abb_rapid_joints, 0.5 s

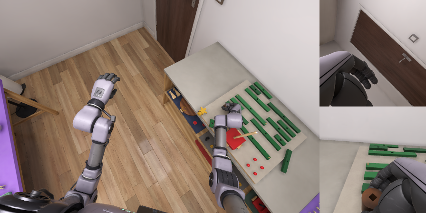R joints 18 6 60 -20 -35 82, 626 -358 74, 45 28 -85, 53 -85 0, 31, tips 15 23 124, 22 67 125, 5 70 125, -12 41 57, -27 39 53. L joints -14 9 135 0 -40 0, 478 295 345, 69 8 -72, -73 12 -67, 42, tips 15 -18 124, 23 -76 125, 5 -75 125, -13 -76 122, -34 -76 109. Torso joints 645. Base. Head 13 69. Camera 214 13 882, 35 8 -93, 23 -97 0
T_ROB_R: MoveAbsJ [18.0,5.6,59.5,-20.4,-34.9,81.6], vmax, fine, tool0;
T_ROB_R: g_MoveTo 31.0;
T_ROB_R: Set_thumb [15.2,22.6,124.2];
T_ROB_R: Set_index [22.3,67.3,125.5];
T_ROB_R: Set_middle [5.0,69.8,125.4];
T_ROB_R: Set_ring [-11.6,40.7,56.8];
T_ROB_R: Set_little [-27.4,38.6,52.7];
T_ROB_L: MoveAbsJ [-14.2,8.6,134.7,-0.1,-40.3,0.2], vmax, fine, tool0;
T_ROB_L: g_MoveTo 42.3;
T_ROB_L: Set_thumb [15.2,-18.2,124.2];
T_ROB_L: Set_index [23.1,-75.6,125.2];
T_ROB_L: Set_middle [5.0,-75.3,125.1];
T_ROB_L: Set_ring [-13.4,-76.3,121.8];
T_ROB_L: Set_little [-34.2,-76.5,109.4];
Set_torso [645.0];
Set_base [0.0,0.0,0.0];
Set_head [13.3,68.8];

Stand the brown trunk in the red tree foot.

T_ROB_R: MoveAbsJ [10.4,4.3,84.2,-28.4,-58.8,92.1], vmax, fine, tool0;
T_ROB_R: g_MoveTo 15.6;
T_ROB_R: Set_thumb [16.2,37.6,121.2];
T_ROB_R: Set_index [21.3,60.3,123.5];
T_ROB_R: Set_middle [5.0,60.8,122.4];
T_ROB_R: Set_ring [-11.5,42.6,56.1];
T_ROB_R: Set_little [-27.3,39.5,50.9];
T_ROB_L: Set_thumb [15.3,-18.0,124.2];
T_ROB_L: Set_index [22.9,-75.2,125.2];
T_ROB_L: Set_middle [5.0,-74.8,125.3];
T_ROB_L: Set_ring [-13.7,-76.0,121.7];
T_ROB_L: Set_little [-34.4,-76.3,109.5];
